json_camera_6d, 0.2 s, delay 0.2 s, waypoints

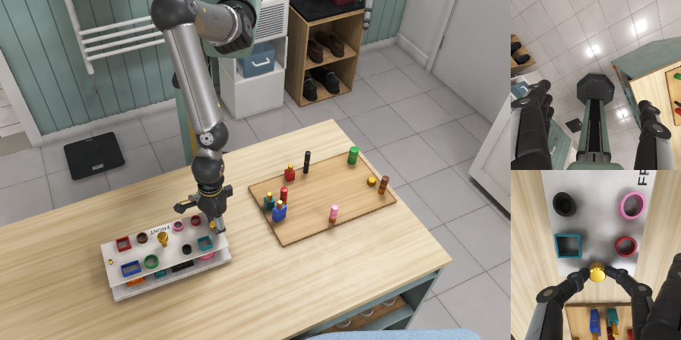R -111 147 1254, -1 66 75, -47 -67 58, 20, tips 0 -18 145, 23 105 127, 0 20 148, -23 104 128. L 365 -526 1551, -1 66 75, -10 74 -66, 126, tips 0 76 145, 23 -74 147, 0 -74 147, -23 -74 147. Base. Camera 1122, 0 -66 -75
{"right": {"position": [-0.111, 0.147, 1.254], "rotation": [-0.884, 0.347, -0.312, -0.467, -0.665, 0.583], "gripper": 0.020, "thumb": [0.000, -0.018, 0.145], "index": [0.023, 0.105, 0.127], "middle": [0.000, 0.020, 0.148], "ring": [-0.023, 0.104, 0.128]}, "left": {"position": [0.365, -0.526, 1.551], "rotation": [0.995, 0.078, -0.059, -0.097, 0.745, -0.660], "gripper": 0.126, "thumb": [0.000, 0.076, 0.145], "index": [0.023, -0.074, 0.147], "middle": [0.000, -0.074, 0.147], "ring": [-0.023, -0.074, 0.147]}, "base": [0.000, 0.000, 0.000]}

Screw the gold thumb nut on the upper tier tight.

{"right": {"position": [-0.113, 0.147, 1.254], "rotation": [-1.000, 0.015, -0.018, -0.023, -0.751, 0.660], "gripper": 0.006, "thumb": [0.000, -0.009, 0.142], "index": [0.023, 0.105, 0.127], "middle": [0.000, 0.016, 0.147], "ring": [-0.023, 0.104, 0.128]}, "left": {"position": [0.365, -0.527, 1.551], "rotation": [0.995, 0.077, -0.060, -0.097, 0.744, -0.661], "gripper": 0.126, "thumb": [0.000, 0.076, 0.145], "index": [0.023, -0.074, 0.147], "middle": [0.000, -0.074, 0.147], "ring": [-0.023, -0.074, 0.147]}, "base": [0.000, 0.000, 0.001]}
